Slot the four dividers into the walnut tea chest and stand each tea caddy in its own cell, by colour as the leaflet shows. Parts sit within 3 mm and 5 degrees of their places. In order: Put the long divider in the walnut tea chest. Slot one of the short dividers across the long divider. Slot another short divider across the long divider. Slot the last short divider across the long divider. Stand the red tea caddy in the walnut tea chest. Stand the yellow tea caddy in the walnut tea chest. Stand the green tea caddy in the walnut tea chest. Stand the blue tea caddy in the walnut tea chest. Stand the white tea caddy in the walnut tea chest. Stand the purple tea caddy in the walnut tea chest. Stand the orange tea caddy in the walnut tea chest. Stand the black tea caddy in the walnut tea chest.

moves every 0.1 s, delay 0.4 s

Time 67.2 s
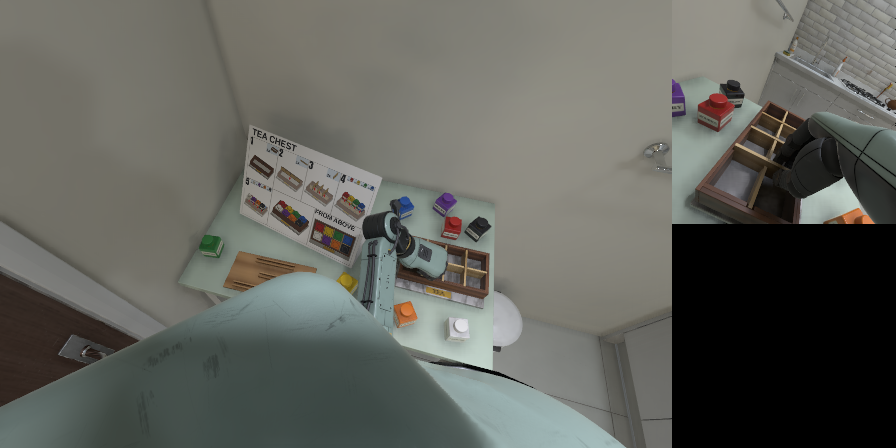C557 R562711351511598514595494468000t519545649i531564650m508566649r487552567e514663264 E562557

R500501500t501505499i499497499m500498500
R500502500t499500500i500499500m500499500
Rt500499500i500501500m500501500
hold
Rt500499500i500501500m500501500
Ri500502500m500502500
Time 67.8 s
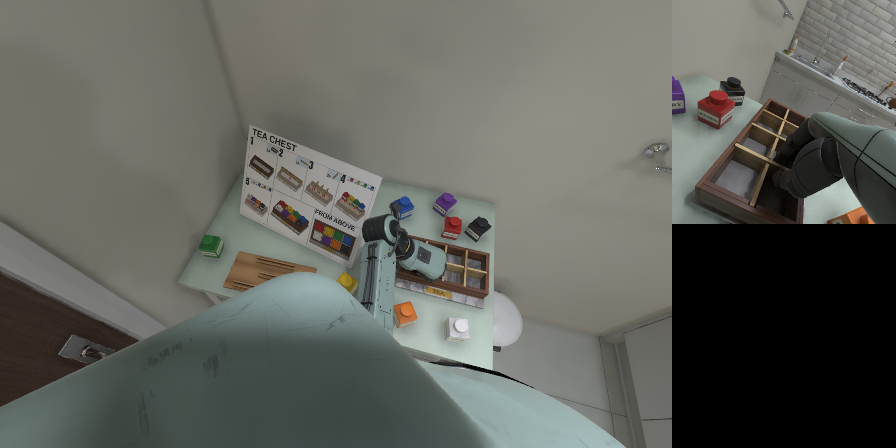C557 R562712351511598515595495468001t519545649i531564650m508566650r487552567e514663263 E562557

Rt500495500i500505500m500505500r500500501
Ri500508500m500505500r500498505
Ri500506500m500504500r500499506
Rt500499500r500499506
R500498500r500499506
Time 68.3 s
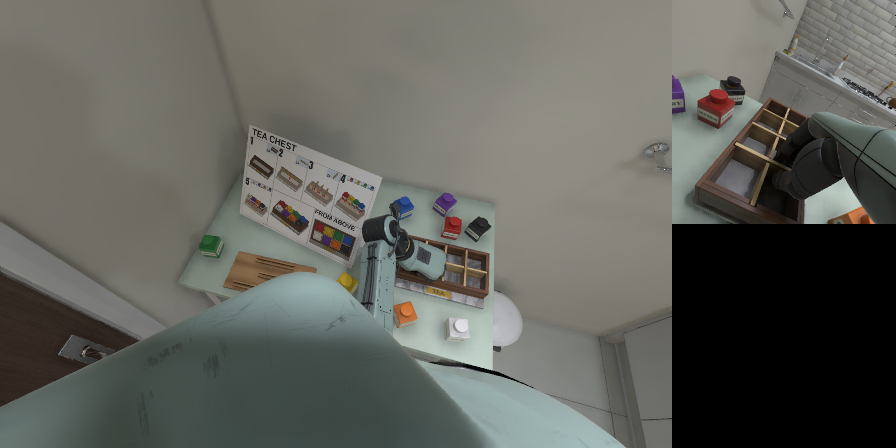C557 R562713351511598515595495468005t519543649i531566651m508568650r487552567e514663263 E562557

R500488500r500498505
R500477500500499500500m500501500r500498504
R504468505500497500500t500496500i500504499m500505500
R509464510498494500500t500493500i500508499m500508500
R516469520497489500500t500490500i500510500m500510500r500500501
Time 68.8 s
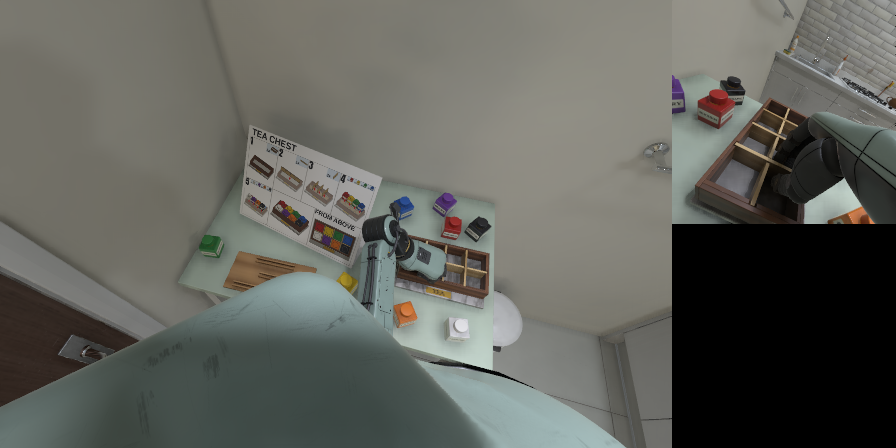C557 R562712351511598515595495468016t519538649i531573650m508573650r487550575e514663263 E562557

R522479529496485500500i500508500
R526489533495483500500
R527496534495482500500
R527502534495481500500
R527504534496481500500
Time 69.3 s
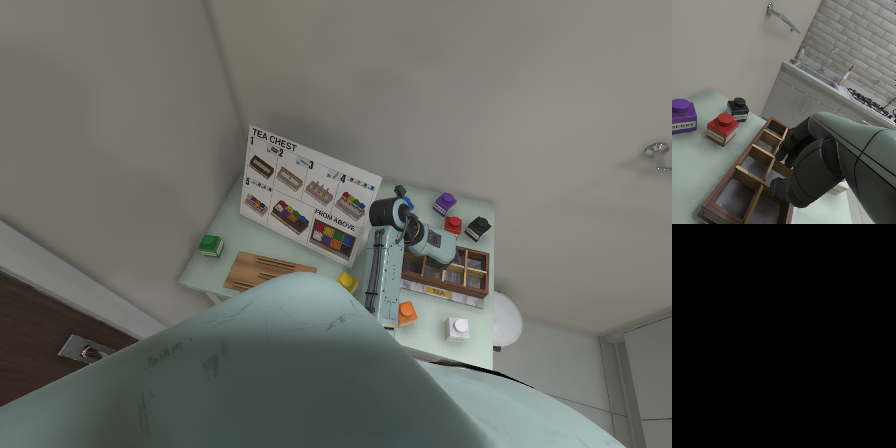C557 R566697356509599514597494478030t519532649i531581650m508581650r487548579e516662268 E562557

R527506534496481500500
R526507534496482500500
R522508530497484500500
R517508523499487500500
R510507512500493500500
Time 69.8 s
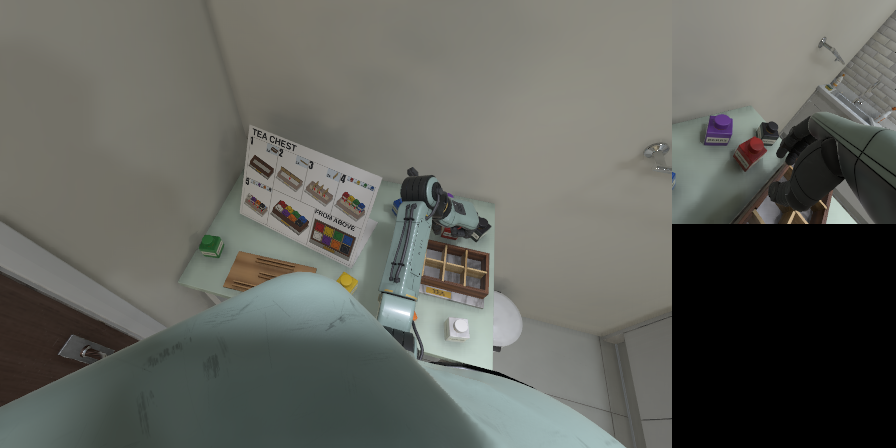C557 R580695374505600506599494513038t519528649i531585650m508585650r487548580e524656282 E562557

R503506503
hold
hold
hold
hold
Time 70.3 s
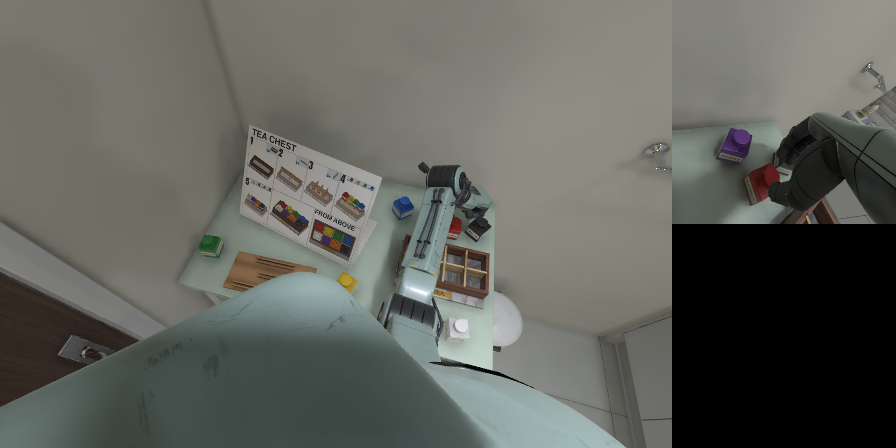C557 R590699388503600501592497538038t519528649i531585650m508585650r487548580e531649292 E562557

R500507500
R499513499
R499515498
R499514499t501504500i500499500m500499500
R500509500t501507500i500496500m500495500
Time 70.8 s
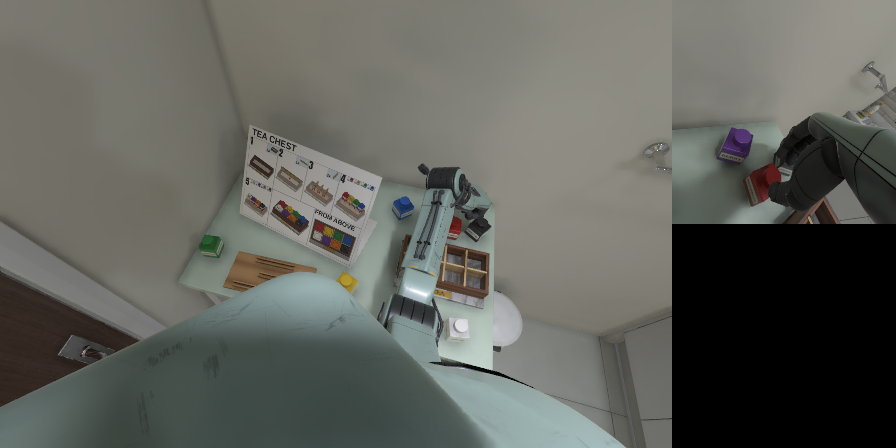C557 R590700388503600501593496538038t519528649i531585650m508585650r487548580e531649291 E562557

R500504500
Rt500505500i500496500m500495500
Rt499500500i500496500m500499500
Rt500499500i500499500
Rt500504499m500498499r500500499
